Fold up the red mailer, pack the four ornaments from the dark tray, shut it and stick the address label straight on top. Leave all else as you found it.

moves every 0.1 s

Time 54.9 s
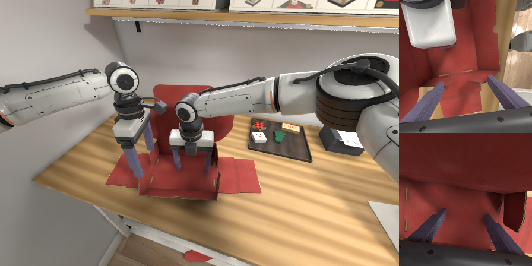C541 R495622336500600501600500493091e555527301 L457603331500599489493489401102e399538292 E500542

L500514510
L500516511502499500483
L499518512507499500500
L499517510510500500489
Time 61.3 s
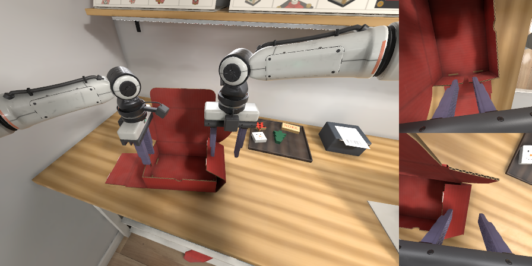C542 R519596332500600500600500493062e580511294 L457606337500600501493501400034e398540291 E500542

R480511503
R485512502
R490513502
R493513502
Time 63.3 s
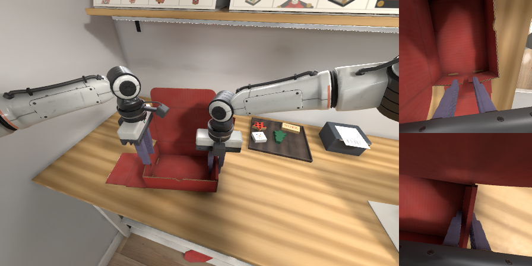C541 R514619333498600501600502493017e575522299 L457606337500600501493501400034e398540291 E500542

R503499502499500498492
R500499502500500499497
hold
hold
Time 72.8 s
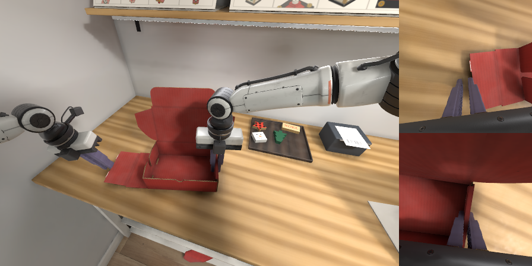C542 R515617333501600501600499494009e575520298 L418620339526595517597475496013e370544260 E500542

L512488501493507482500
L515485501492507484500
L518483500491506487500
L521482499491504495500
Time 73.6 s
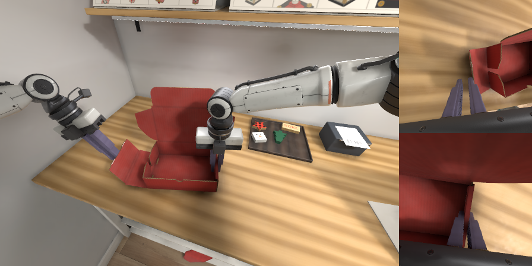C542 R515617333501600501600499494009e575520298 L431605338535594498593465493022e377541271 E500542

L521483500501500519530
L521484500500500519500e522480525
L522485500500500517510
L523488499501501513500
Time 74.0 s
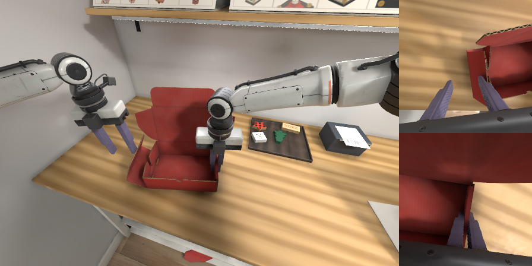C542 R515617333501600501600499493009e574520298 L440597338508600499599492493062e386533281 E500542

L525492499501501509500
L528497499500500504500
L529503498
L527507499
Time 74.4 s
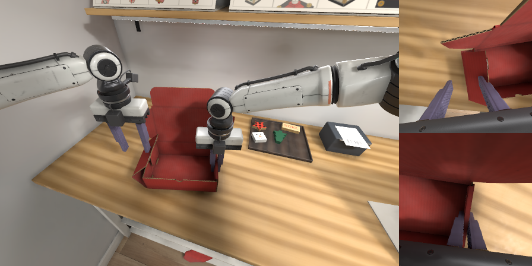C542 R514617333501600501600499494009e574520298 L451596337500600500600500493062e394531288 E500542

L524509499
L519510499
L514511499
L510512500
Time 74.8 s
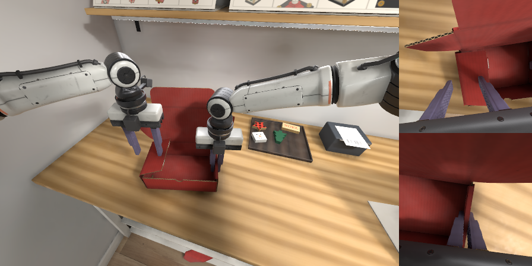C542 R514617333501600501600500494009e574520298 L460599336500600500600500493062e399533291 E500542

L506513500e506502504
L502514501
L499514501
L498515501
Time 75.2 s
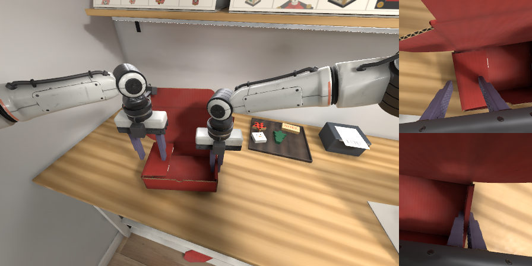C542 R514617333500600501600500494009e574520298 L462605336500600500600500493062e400535292 E500542

L499516501500500501493
L499517501
L500517501500500500488
L500518500
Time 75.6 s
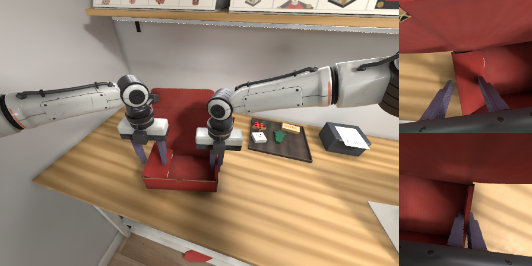C542 R514617333500600501600500494009e574520298 L462612336500600500600500493052e401538292 E500542

L498519501500500500493
L498518501
L496516501500500501490
L495511501
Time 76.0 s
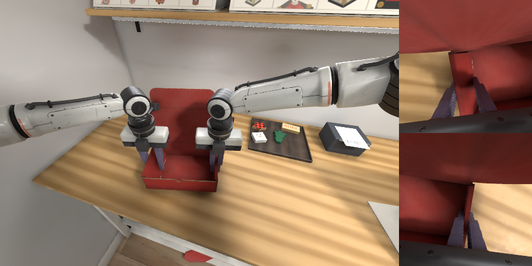C542 R514617333500600501600500494009e574520298 L461619336500600500600500493035e400542292 E500542

L496505501500500500487
L495501501
L494500501500500501490
L494499501500500502490
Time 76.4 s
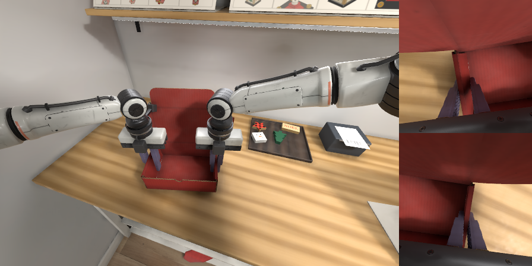C542 R514617333500600501600500493009e574520298 L459619336502600500600498493020e399542291 E500542

L497499501500500502490
L498499501500500502492
L501499501500501501497
hold
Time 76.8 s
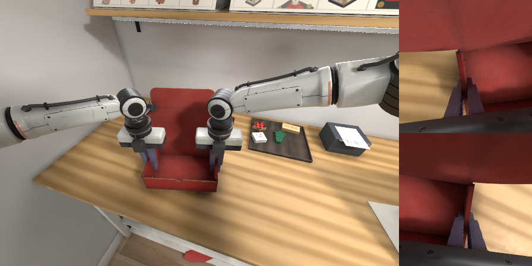C542 R514617333500600501600500493009e575520298 L458619336500600500600500493009e399542291 E500542

hold
hold
R500501501500500500500
hold
hold
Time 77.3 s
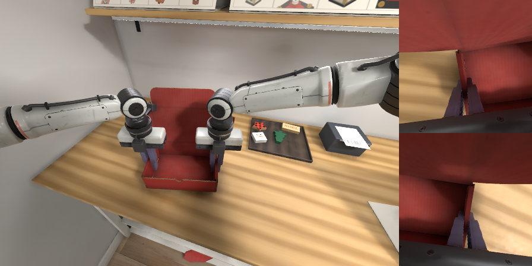C542 R514617333500600501600500493009e575520298 L458619336500600500600501493009e399542291 E500542

hold
R500500500
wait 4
R499500500500500500515
hold
hold
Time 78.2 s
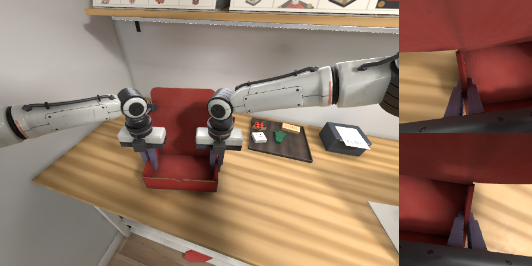C542 R514617333500600501600500493019e575520298 L459619336500600500600500493009e399542291 E500542

hold
hold
hold
R501487497499500500500
R500462493
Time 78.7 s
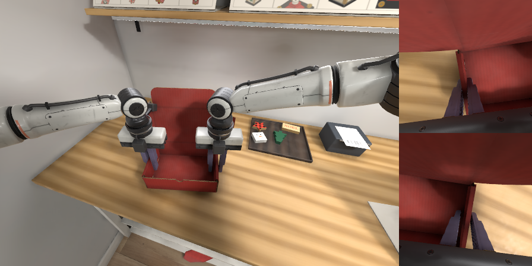C542 R514615332500600501600500493024e575519298 L459619336500600500600500492009e399542291 E500542

R489451489502500507476
R470458484508499518500e528480486
R454473483513497528500e535490485
R445484483516496534500e535503488
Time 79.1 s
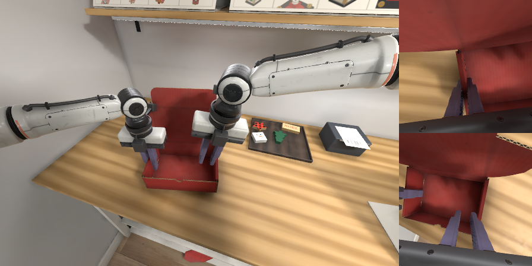C542 R503598326477596512597524497024e586511292 L459619336500600500600500492009e399542291 E500542

R439492485514496532500e516513498
R435498491510496524500e489514509
R433503498508496516500 L499500500
R434505502507496513500
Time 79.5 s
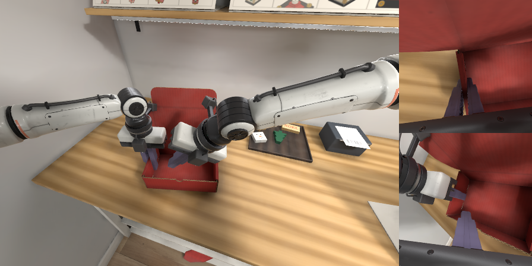C542 R476596323444579525582556509000e583516295 L459619336500600500600500492009e399542291 E500542

R444507501506497511500
R462513501504499507500
R479517501e485519506 L500501500
R492518501 L500504500
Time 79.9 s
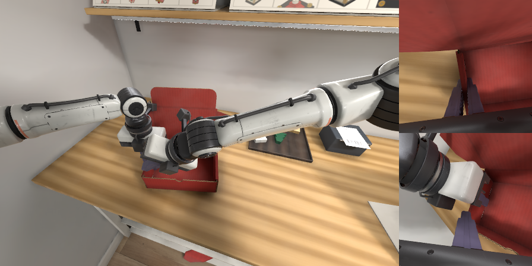C542 R459600323435571528576563515000e572526300 L459619336500600500600500492009e399542291 E500542

R498518501 L500505500
R500518501 L500506500
R501522501 L500507500
R500524501
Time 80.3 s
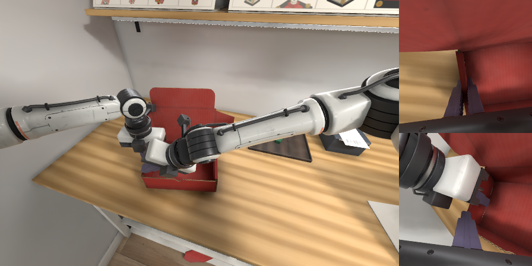C541 R457603324433569529574565516000e572531301 L458619337500600500600500493010e399542292 E500542

R501525501
hold
L500503500499500501506
L500500500
